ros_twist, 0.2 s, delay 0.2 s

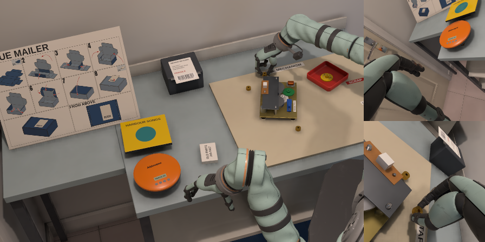R 459 -546 38, 1 0 -100, 95 30 1, 3, tips 13 28 104, 14 50 105, 6 37 57. L 391 102 194, 0 0 -100, -100 0 0, 81, tips 13 10 103, 18 -89 104, 3 -89 105. Base. Camera 83 775 1222, 33 -62 -71, -92 -39 -8

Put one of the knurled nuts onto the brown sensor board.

right_twist: {linear: {x: -0.017, y: 0.048, z: 0.107}, angular: {x: 0.00, y: 0.00, z: 0.60}}
right_gripper: {position: 0.000}
right_thumb: {thumb_x: 0.000, thumb_y: 0.000, thumb_z: 0.000}
right_index: {index_x: 0.000, index_y: 0.000, index_z: 0.000}
right_middle: {middle_x: 0.000, middle_y: 0.005, middle_z: -0.006}
left_twist: {linear: {x: 0.000, y: 0.000, z: 0.000}, angular: {x: 0.00, y: 0.00, z: 0.00}}
left_gripper: {position: 0.081}
left_thumb: {thumb_x: 0.000, thumb_y: 0.000, thumb_z: 0.000}
left_index: {index_x: 0.000, index_y: 0.000, index_z: 0.000}
left_middle: {middle_x: 0.000, middle_y: 0.000, middle_z: 0.000}
cmd_vel: {linear: {x: 0.000, y: 0.000}, angular: {z: 0.00}}
